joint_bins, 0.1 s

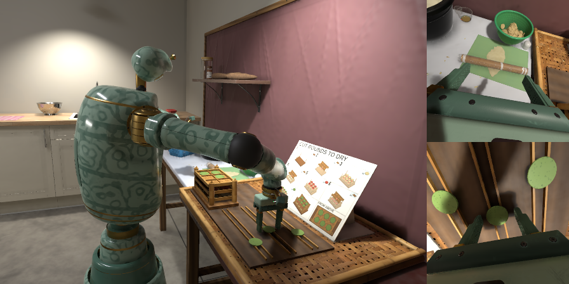R joints 94 55 -111 98 -119 78 113, 478 -317 58, -2 -1 -100, -100 0 2, 66. L joints 39 98 -52 136 39 -50 -90, 461 403 203, 77 4 -64, 5 -100 -1, 110. Torso joints 289. Base. Camera -45 -1102 563, 35 91 -21, 93 -35 3

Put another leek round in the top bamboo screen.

128 128 128 128 128 128 128 101 128 128 128 128 128 128 128 255 128 128 128 128
